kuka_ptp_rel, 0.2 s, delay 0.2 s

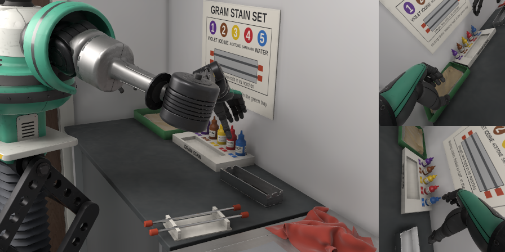R joints 21 76 -30 124 45 -47 12, 479 -284 996, 29 -21 -93, 82 55 14, 96, tips 15 -10 124, 21 104 125, 4 105 125, -12 105 122, -27 100 105. L joints 23 39 -8 105 68 -71 -27, 517 211 1016, 16 -18 -97, -67 70 -24, 34, tips 15 -23 124, 21 -72 125, 4 -72 125, -13 -72 122, -27 -74 109. Torso joints 334. Base. Camera -574 -1107 1422, 70 65 -31, 69 -73 1

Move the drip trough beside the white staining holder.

R: PTP_REL {A1 -3.05, A2 3.84, A3 1.25, A4 0.56, A5 -1.29, A6 0.46, A7 10.24}
R: GRIP(93.5)
R: SET_thumb({thumb_x 0.1, thumb_y 3.2, thumb_z 0.6})
R: SET_index({index_x 0.0, index_y -1.5, index_z -0.2})
R: SET_middle({middle_x 0.0, middle_y -1.6, middle_z 0.0})
R: SET_ring({ring_x 0.0, ring_y -2.0, ring_z -0.2})
R: SET_little({little_x 0.9, little_y -1.1, little_z 1.1})
L: PTP_REL {A1 -0.05, A2 0.03, A3 0.03, A4 0.10, A5 -0.01, A6 0.00, A7 0.04}
L: GRIP(34.0)
